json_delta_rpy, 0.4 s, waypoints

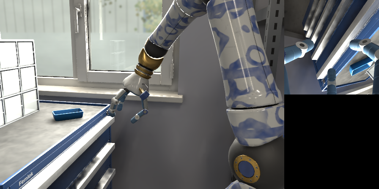R 80 -486 198, 32 -31 -89, 63 -63 45, 70, tips 0 -43 145, 37 22 146, -37 22 145. Camera 472 234 440, -53 -82 -21, -84 55 1

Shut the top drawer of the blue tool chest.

{"done": true}
